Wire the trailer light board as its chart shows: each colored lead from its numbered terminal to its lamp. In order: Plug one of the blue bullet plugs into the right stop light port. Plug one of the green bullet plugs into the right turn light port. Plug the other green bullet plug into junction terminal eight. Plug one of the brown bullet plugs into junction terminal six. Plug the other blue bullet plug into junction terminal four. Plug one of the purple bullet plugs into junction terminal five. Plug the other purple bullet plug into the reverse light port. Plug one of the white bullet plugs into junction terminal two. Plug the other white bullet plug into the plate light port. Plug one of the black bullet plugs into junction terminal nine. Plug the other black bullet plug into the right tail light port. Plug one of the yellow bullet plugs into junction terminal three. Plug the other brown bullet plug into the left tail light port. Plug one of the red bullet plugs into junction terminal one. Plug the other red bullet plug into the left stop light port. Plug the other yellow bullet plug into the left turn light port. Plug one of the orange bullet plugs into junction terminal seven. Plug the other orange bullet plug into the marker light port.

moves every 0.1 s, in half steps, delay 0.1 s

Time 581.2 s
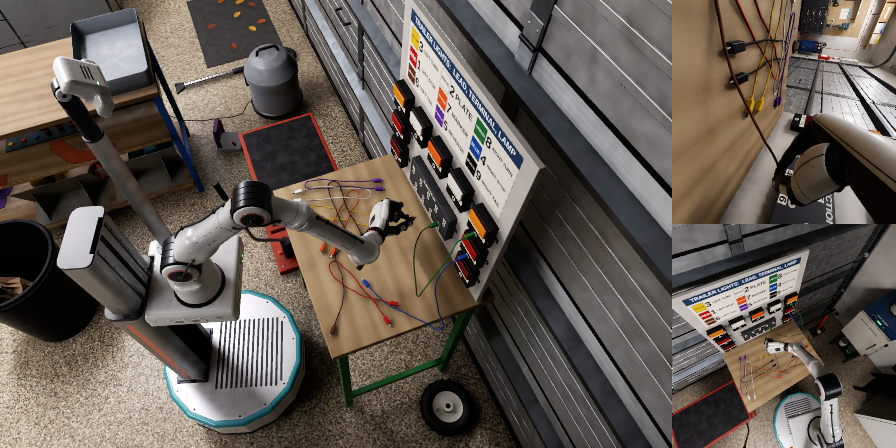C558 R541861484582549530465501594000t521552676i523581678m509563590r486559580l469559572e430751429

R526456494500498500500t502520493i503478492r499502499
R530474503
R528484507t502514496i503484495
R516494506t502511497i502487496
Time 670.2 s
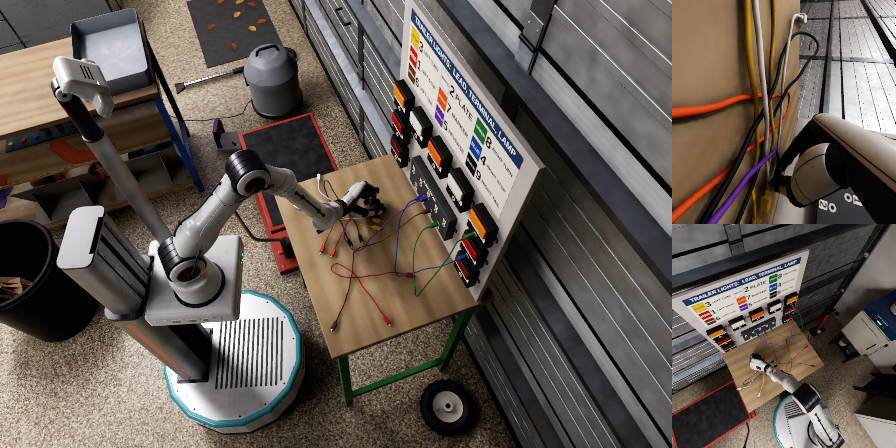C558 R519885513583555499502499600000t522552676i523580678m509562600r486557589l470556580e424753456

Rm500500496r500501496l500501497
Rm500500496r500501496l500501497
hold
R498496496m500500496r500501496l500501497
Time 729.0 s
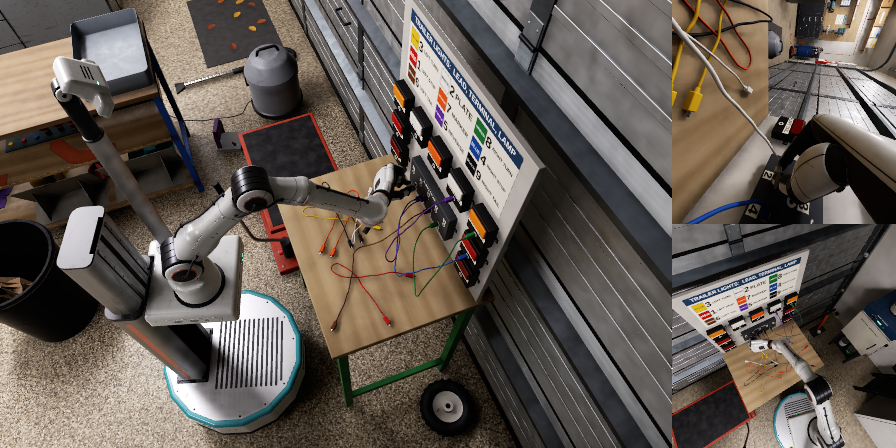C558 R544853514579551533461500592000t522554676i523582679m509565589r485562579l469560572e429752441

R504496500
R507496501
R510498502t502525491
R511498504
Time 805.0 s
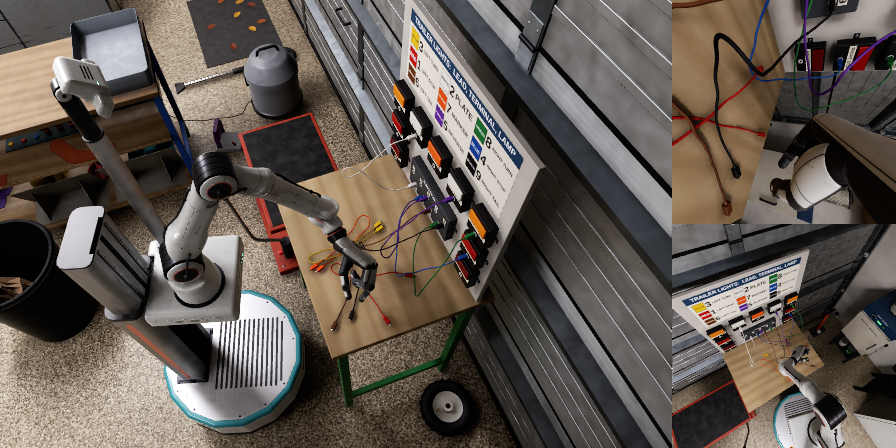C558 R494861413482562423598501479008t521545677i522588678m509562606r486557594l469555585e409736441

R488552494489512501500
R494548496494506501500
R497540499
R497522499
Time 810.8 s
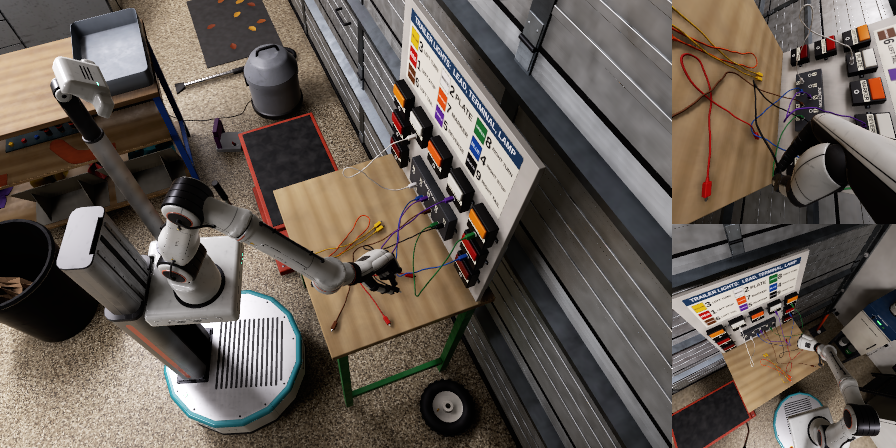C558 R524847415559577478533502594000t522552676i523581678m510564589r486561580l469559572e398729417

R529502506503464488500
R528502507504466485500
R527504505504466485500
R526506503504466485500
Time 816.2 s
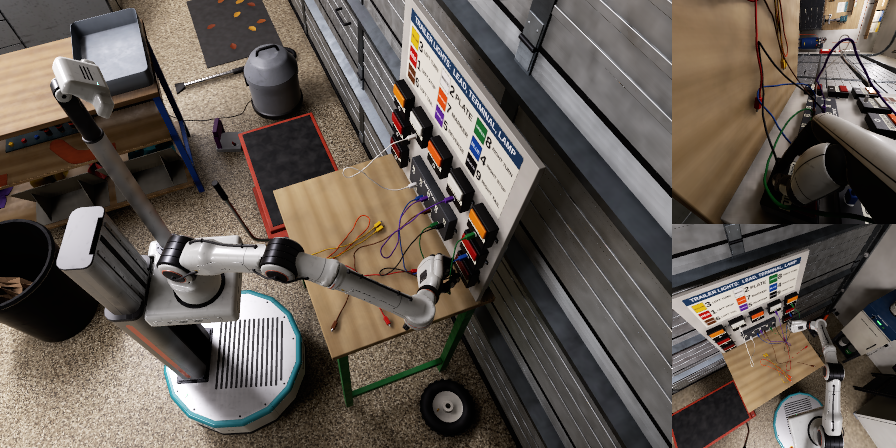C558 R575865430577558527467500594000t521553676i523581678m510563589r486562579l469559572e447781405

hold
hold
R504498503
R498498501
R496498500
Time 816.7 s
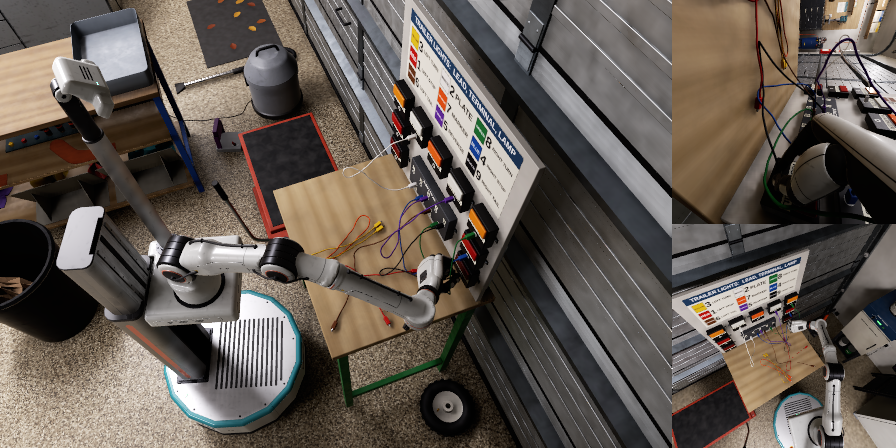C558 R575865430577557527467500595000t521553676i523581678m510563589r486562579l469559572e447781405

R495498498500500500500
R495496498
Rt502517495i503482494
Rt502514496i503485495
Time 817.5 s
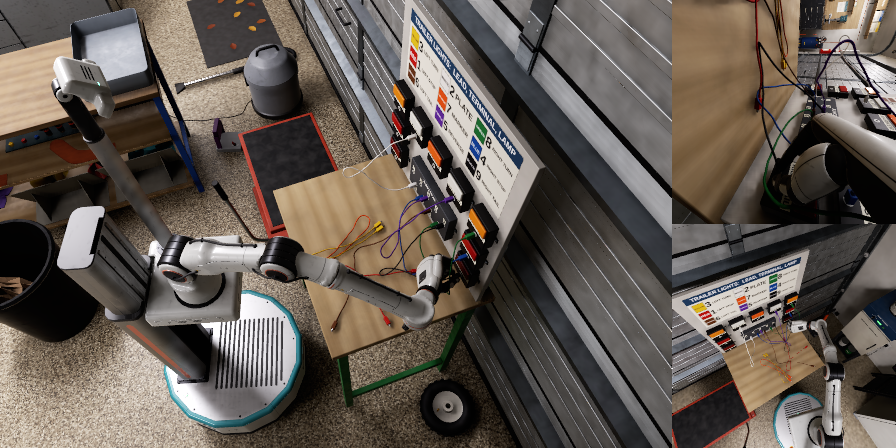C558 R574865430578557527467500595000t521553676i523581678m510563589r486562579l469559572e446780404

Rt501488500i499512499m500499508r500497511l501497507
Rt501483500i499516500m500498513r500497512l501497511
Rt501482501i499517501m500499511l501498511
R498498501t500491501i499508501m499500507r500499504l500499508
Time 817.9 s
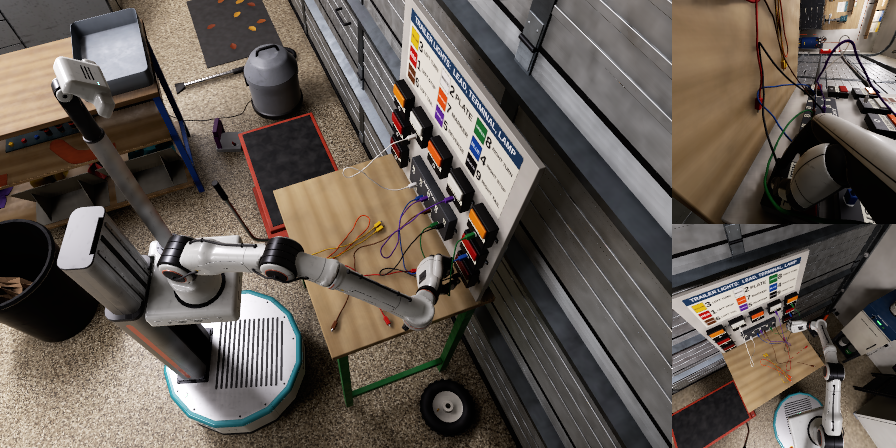C558 R574865430577557527467500595011t522544676i522590677m509562597r486558589l470556579e446780404

R487494500t500498500m500500503r500500502l500500505
R469486495m500500502
R447472488i500499500l501500501
R431460482l501500499
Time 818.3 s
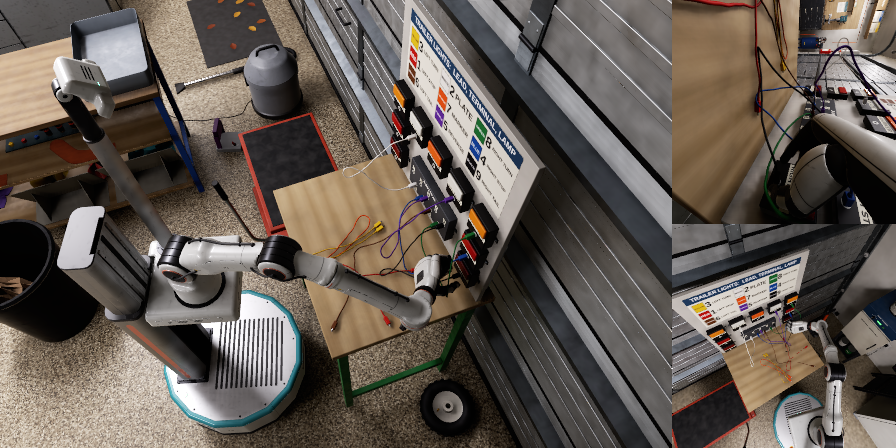C558 R571864429578557527468500595024t522535677i522598678m509561604r486557594l470555587e445776404

R419452479l500500498
R412448478l500500498
R405450477501498502500l500500498
R400456477
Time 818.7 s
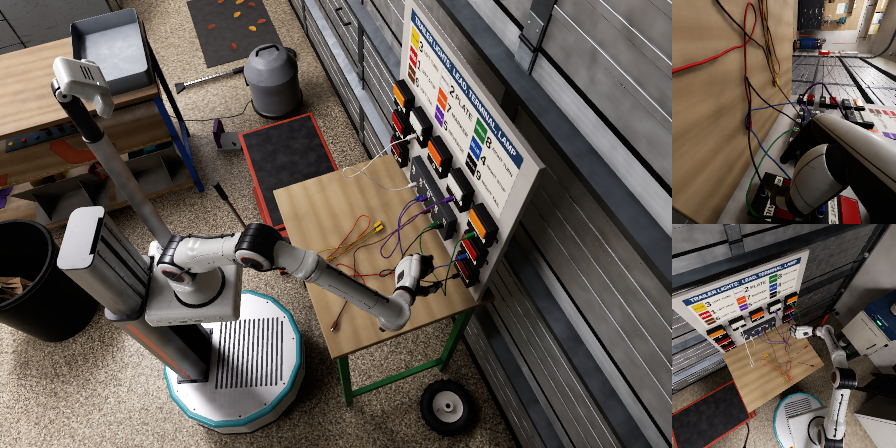C558 R555854425578557526468500595023t522535677i522598678m509562605r486557594l470555586e433758403

R396468477501496502500
R395476480499492503500
R393484481499490503500
R390488484501490502500
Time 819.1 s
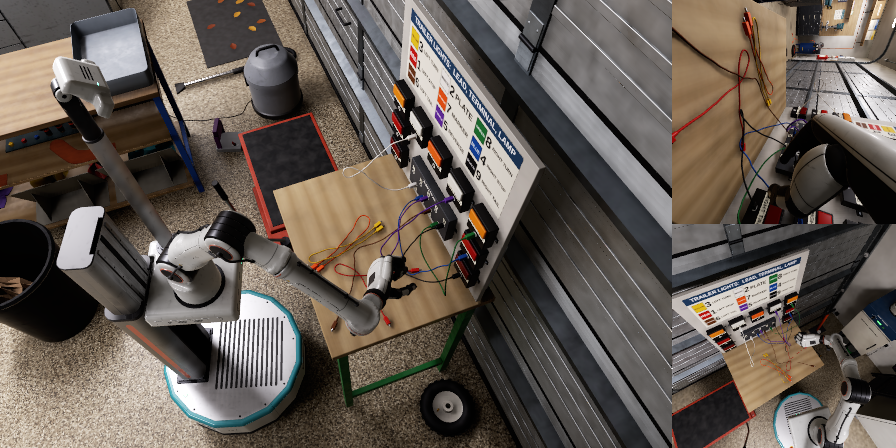C558 R533847420578556528466500594023t522535677i522598678m509562605r486557594l470555585e419744403

R392494497501490502500
R395500513501490502500
R403508538501490502500
R417514562501490502500
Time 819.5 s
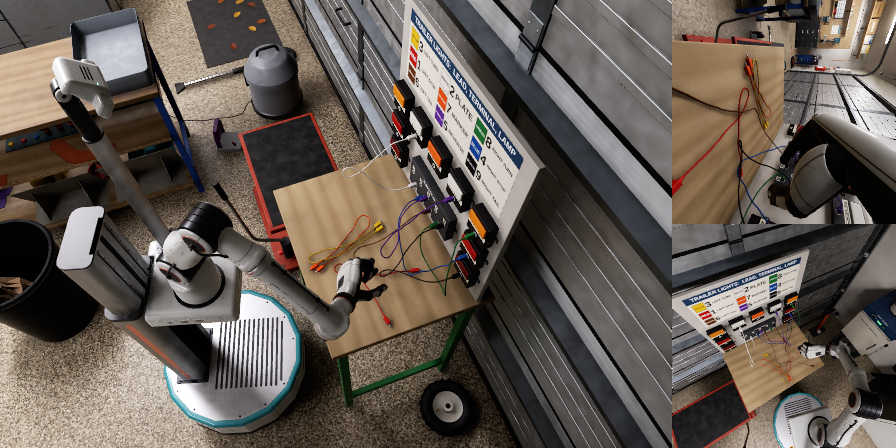C558 R509845420576556533460500592023t522535677i522598678m509562605r486557594l470555585e407736404

R433518581499490503500
R441522590499488503500
R452524594501488502500
R462528596503490501500
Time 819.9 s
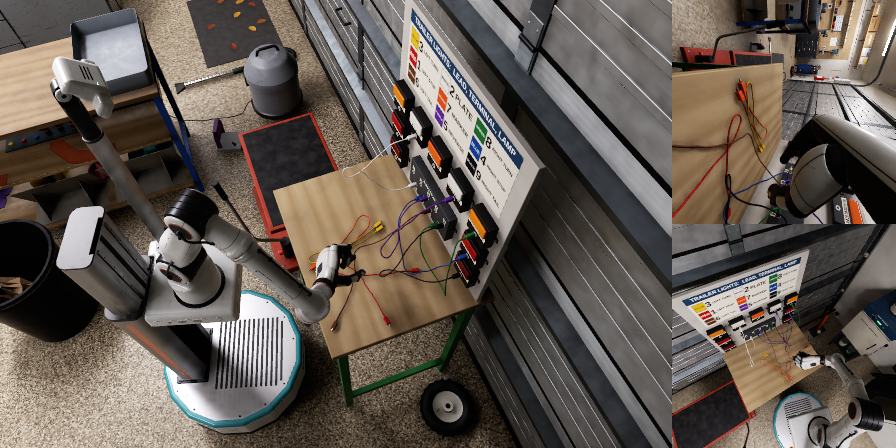C558 R494849436573557537454501589023t522535677i522598678m509562605r486557594l470555585e400731410

R476534598502490499500
R491540597502490499500
R512546594500490500500
R529550588500490500500
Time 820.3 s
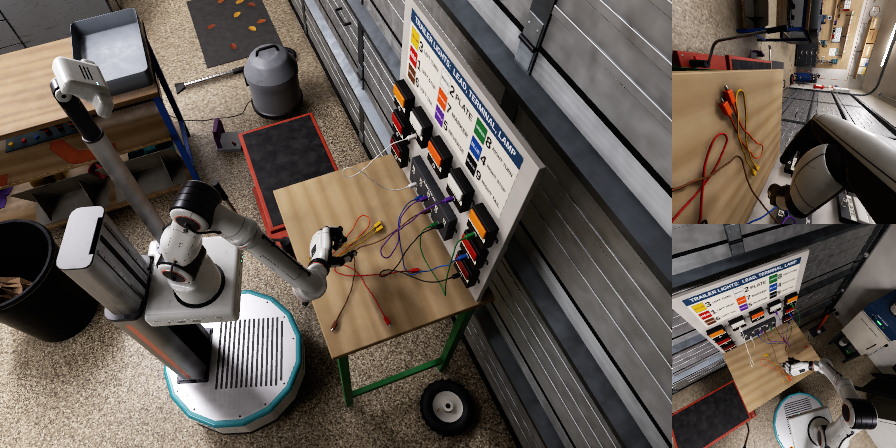C558 R489857458571556542449500586023t522535677i522598678m509562605r486557594l470555585e403732416

R544550581503490501500
R552546575503490501500
R556540566502492499500
R558532556501494497500
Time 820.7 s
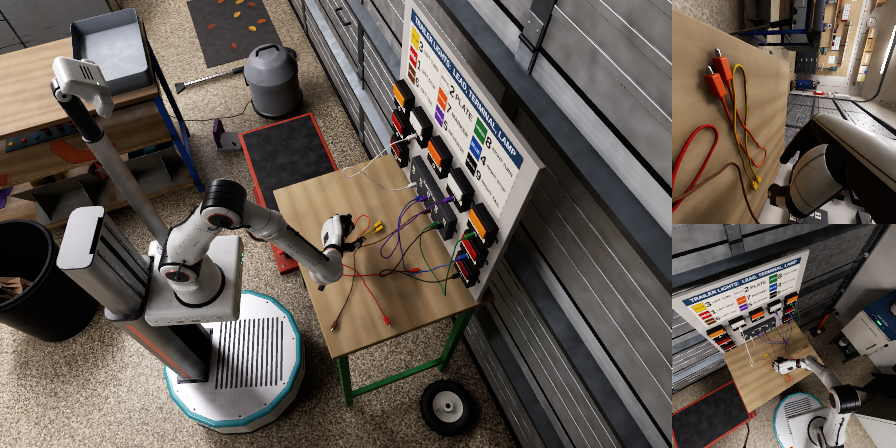C558 R497868476567557547443500582023t522535677i522598678m509562605r486557594l470555585e418740422

R556524546
R551518537
R544514527502500499500
R539510521
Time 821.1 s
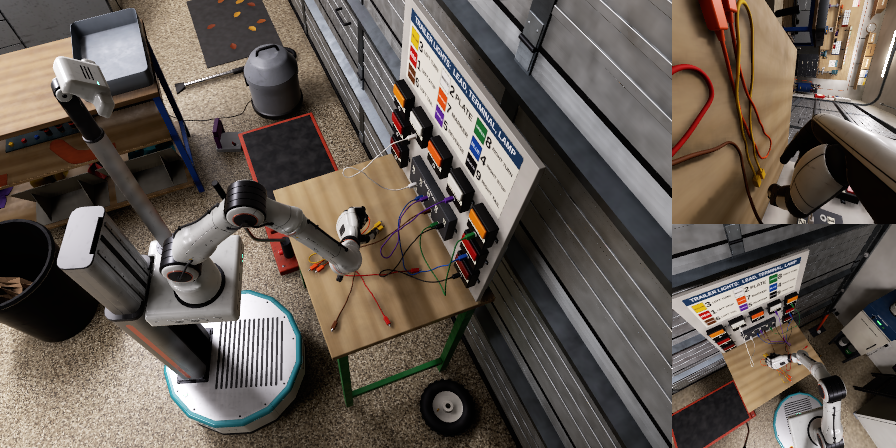C558 R509874488566557549441500580023t522535677i522598678m509562605r486557594l470555585e428749428

R526506512
R509502505
R500498500
hold
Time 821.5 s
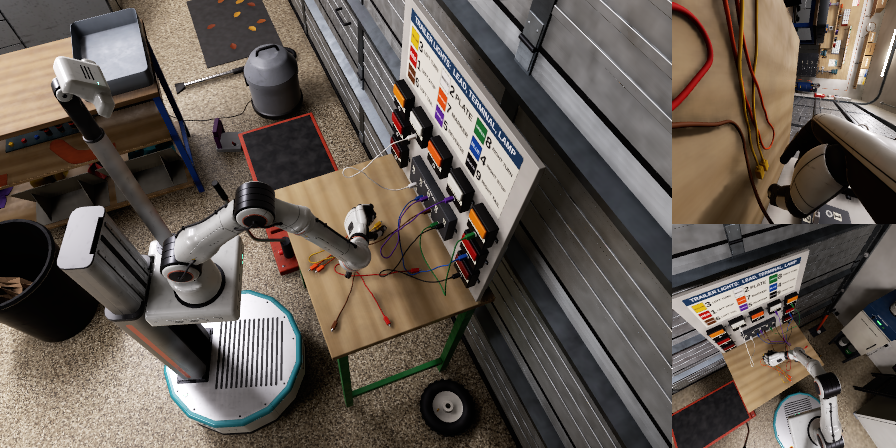C558 R515876491566556549440500580023t522535677i522598678m509562605r486557594l470555585e432753429

hold
R504502505
R510508517
R513512531
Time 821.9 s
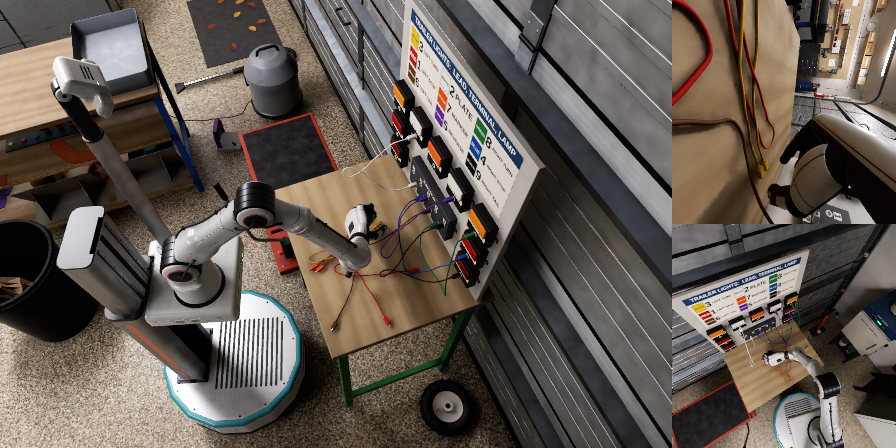C558 R516876492567556549441500580023t522535677i522598678m509562605r486557594l470555585e432753429

R509512542
R504512545
R502514537
R501516524
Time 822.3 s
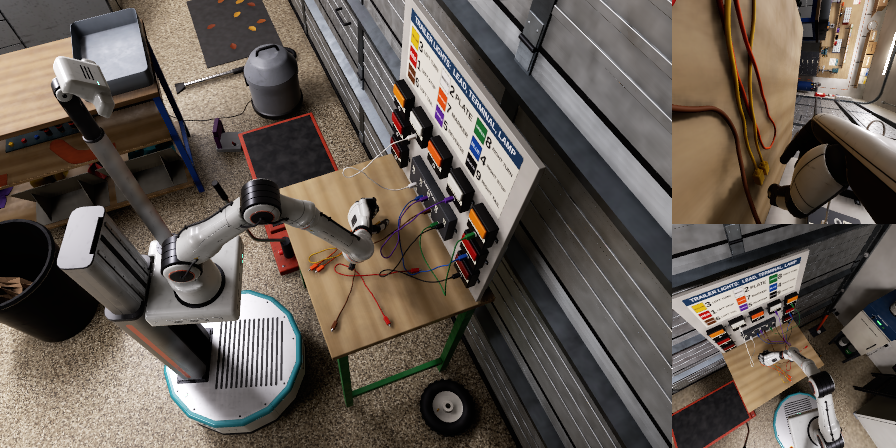C558 R518880501566556549441500580023t522535677i522598678m509562605r486557594l470555585e434756434

R501518511
R499516503
R497510499
R496506495
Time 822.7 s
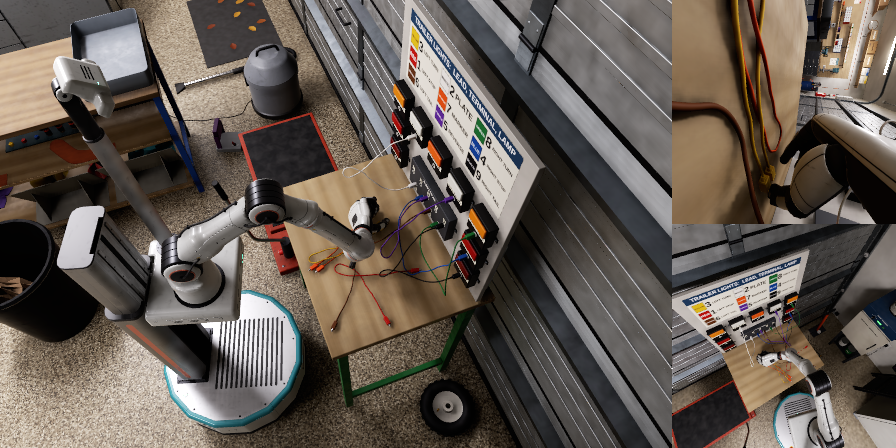C558 R518884504567556549441500580023t522535677i522598678m509562605r486557594l470555585e437760436

R494502492
R497498488
R498498486
R500498482
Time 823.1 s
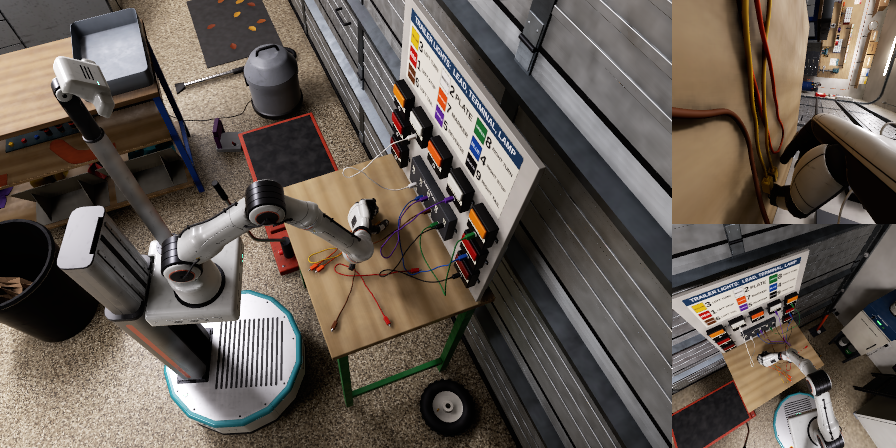C558 R518884502567556549441500580023t521535676i522598678m509562605r486557594l470555585e437760436

R503498479
R504498476
R505498473t500501500
R503496479
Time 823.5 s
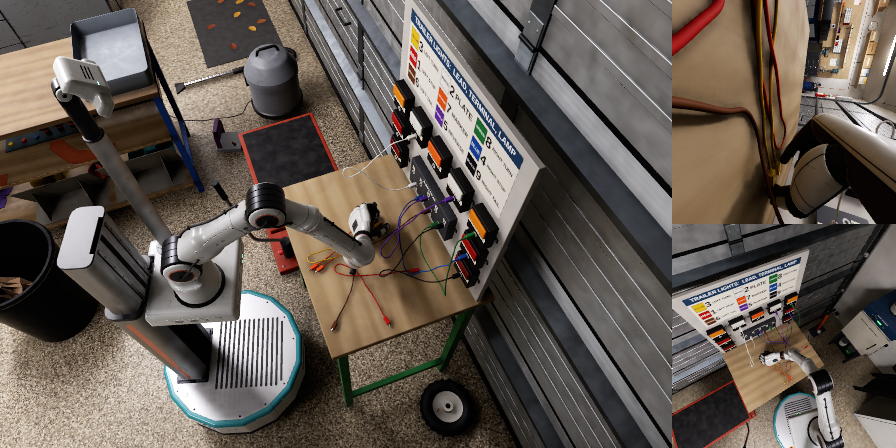C558 R519885498567556549440500580023t521535676i522598678m509562605r486557594l470555585e437760433

R501492488
R496484497
R494474496
R490470485
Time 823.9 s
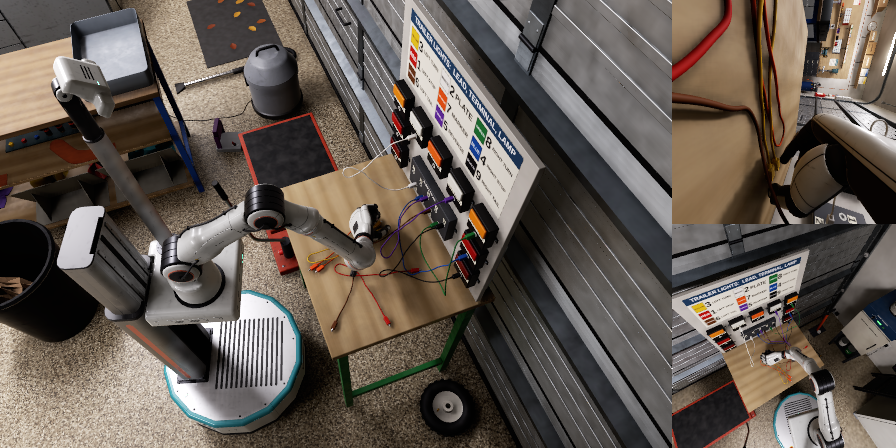C558 R519882496567556549441500580022t521536676i522598678m509562605r486557594l470555585e437759432

R489474468
R489484459
R490490461t500499500
R491498473
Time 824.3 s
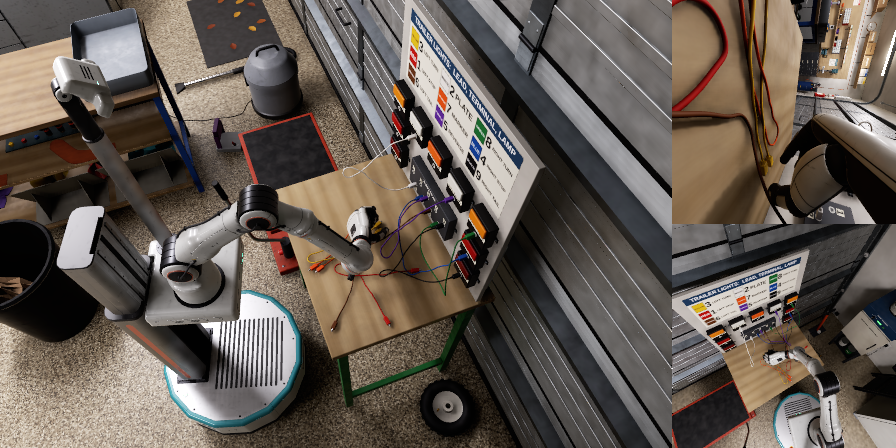C558 R517878489567556549441500580022t521536676i522598678m509562605r486557594l470555585e434755429

R496498487
hold
hold
R500502500500504500500t500503500i499496500
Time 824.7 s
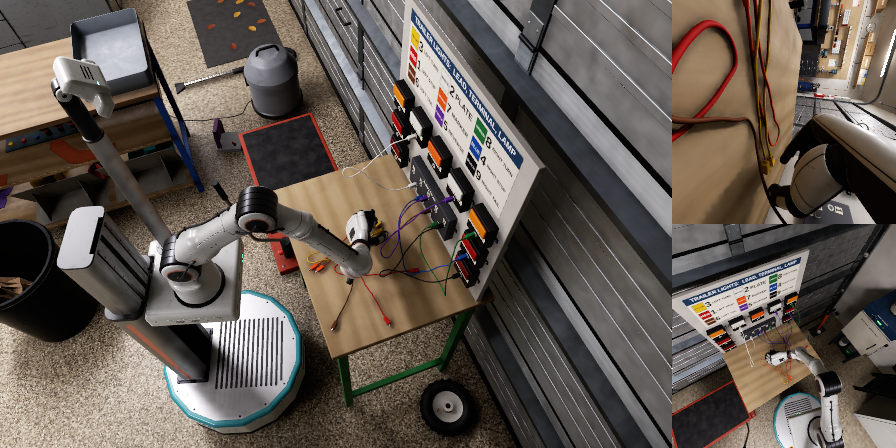C558 R516878486567556549441500580023t521535676i522598678m509562605r486557594l470555585e433754427

R497506499500508500500t500508500i499494500
R496506497500510500500t500509500i500494499
R496504497500510500500t500504500i501493499
R497506499500510500500t500503500
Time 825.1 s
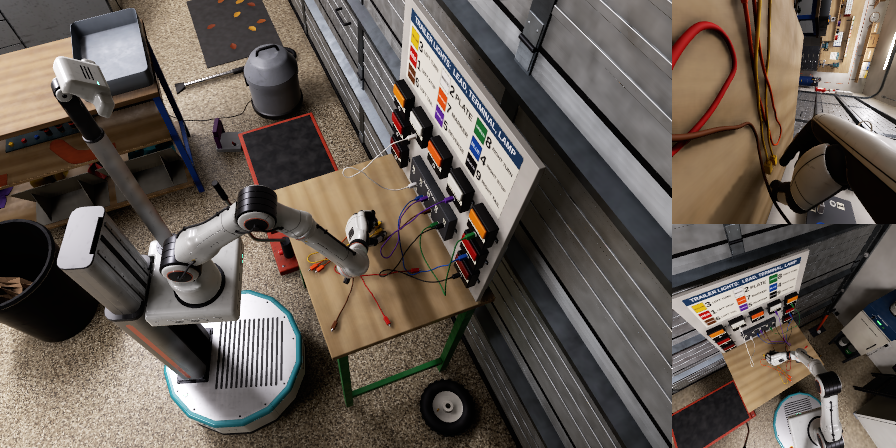C558 R516879486569556545445500584013t521543676i522592678m509562605r486557594l470555585e433754427

R496508497500510500500t500501499r500500499
R496510497t501510498i501491498m500500497r500500496l501501497
R497512499t500501500i499500500m500500501r500500499l501500500
R497514499t500508498i500493498m500500498r500500499l500500498
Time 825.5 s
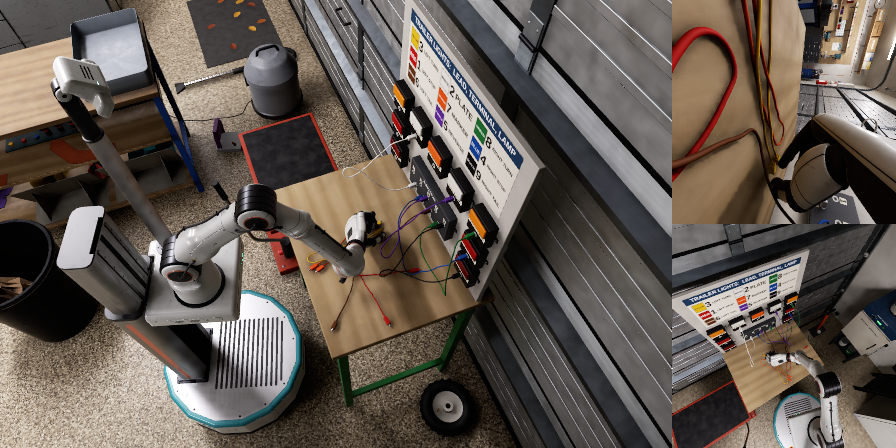C558 R516882486571556542450500586004t522548675i523585677m509562604r486557592l470556583e433754428

R499510498t499496501i499504501m500500502r500500502l500499502
R497510499t500502500i500499500m500500499r500501500l500500499
R496510502m500500498r500501498l501500498
R497502504t501504499i501496499m500500496r500501496l501501497
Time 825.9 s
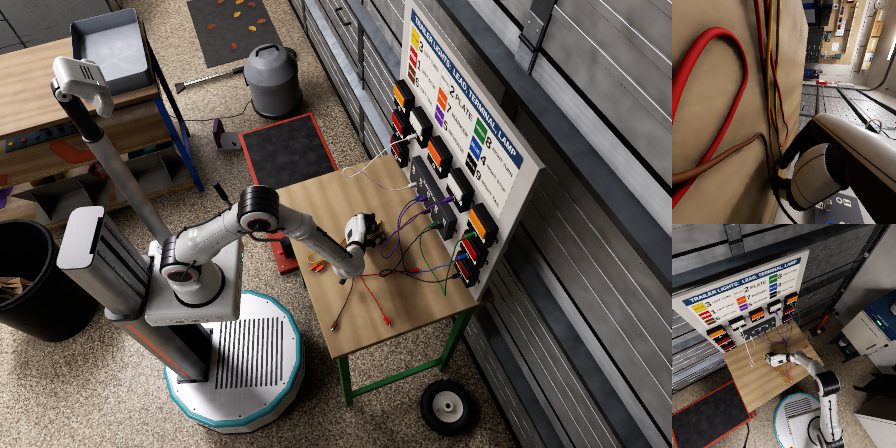C558 R516884486571556542450500586003t521549676i522585677m509562604r486557593l470555584e434755428

R495498504t500496501i500503501m499500502r500499502l500500502
Rr500500503l500500503
Rt499494502i498506502
R497498499t500498501i499502501m500500501r500500501
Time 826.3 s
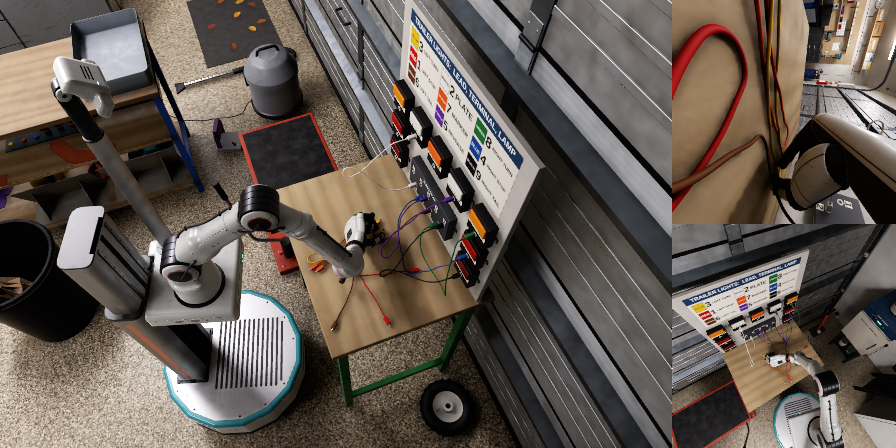C558 R516884487571556541450500586006t521546676i523586678m509562605r486557593l470556584e434756429

hold
hold
R499500498t500506500i500495500
R499502498t500507500i501494500
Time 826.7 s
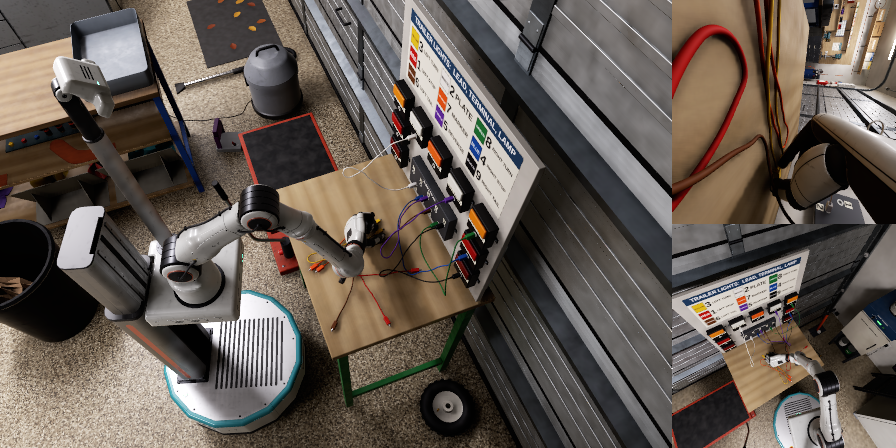C558 R516884487571556542450500586008t521545677i522588678m509562605r486557594l470556585e434756429

Rt500507500i501494500
R497500499t500507499i501493499
Rt500504499i501495499
Rt501508497i502490497m500500499r500500498l500500499
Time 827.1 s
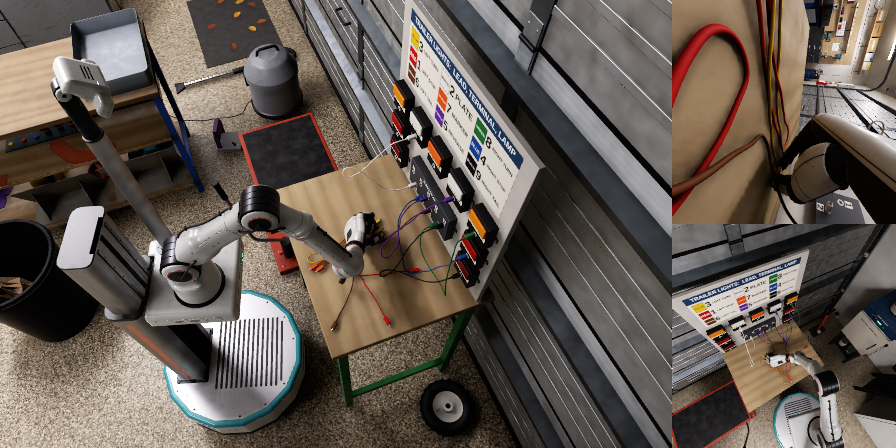C558 R516885487571556542450500586000t521552677i522583679m509562605r486557594l470556585e434756429

Rt502516495i503483494m500500495r500500496l501500496
Rt502522492i504477491r500500496
Rm500500495r500500496l501501496
Ri504477492m500500496r500500496l501501496
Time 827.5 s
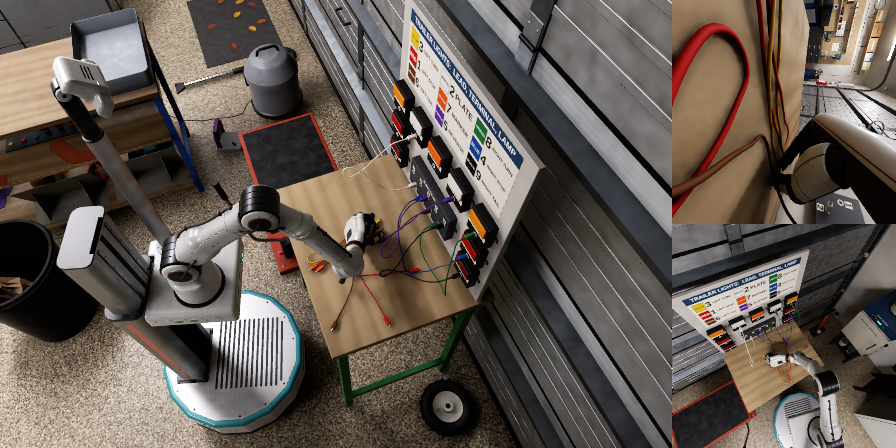C558 R516885487571556542450500586000t521554676i523582679m509562601r486557590l470556581e435756429

R499498498m500500496r500500496
R496482497m500500496r500501496l500501497
R494464496499502498500m500500496r499501496l500501497
R486442494499506498500t502514495i502484494m500500496r499501496l500501497
